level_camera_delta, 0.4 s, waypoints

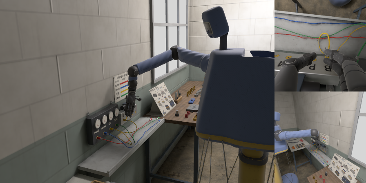R -83 663 1937, -12 99 7, -40 2 -92, 22, tips 0 -23 177, 15 21 178, -15 21 178. Base. Camera 841, -1 24 97, 100 4 0

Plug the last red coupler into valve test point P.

R544514562513534535499t500500499i500500500m500500500 B500500501
